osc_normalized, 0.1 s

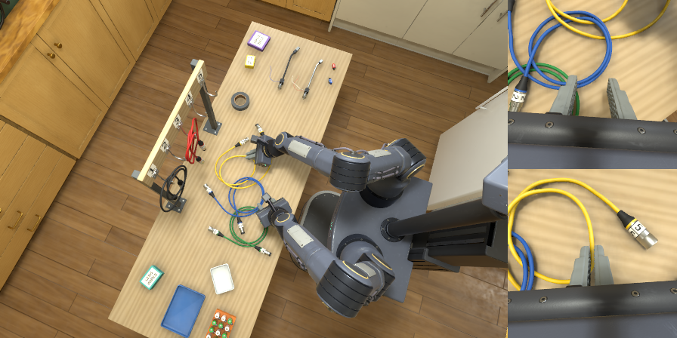R 574 -81 32, 59 16 -79, 26 -97 -1, 5. L 442 83 81, 44 -35 -83, -62 -78 0, 38. Base. Camera 403 282 1222, 11 -26 -96, -93 -37 -1

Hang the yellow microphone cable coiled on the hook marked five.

[-0.005, -0.012, 0.006, 0.002, -0.019, 0.102, 1.00, 0.031, -0.052, 0.003, 0.000, 0.000, 0.000, 0.32, 0.000, 0.000, 0.000]
